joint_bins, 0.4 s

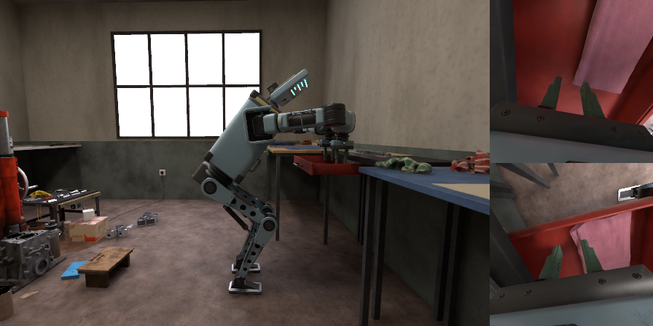R joints 135 29 -98 97 -83 85 -22, 538 -115 774, -2 0 -100, -100 1 2, 34. L joints 129 26 -91 95 93 -90 -21, 538 93 775, -2 -1 -100, -100 1 2, 34. Torso joints 237. Base. Camera 24 -1476 921, -2 99 -11, 100 2 0

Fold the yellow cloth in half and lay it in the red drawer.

130 129 129 131 127 129 130 80 130 129 130 130 128 127 130 80 128 128 128 128
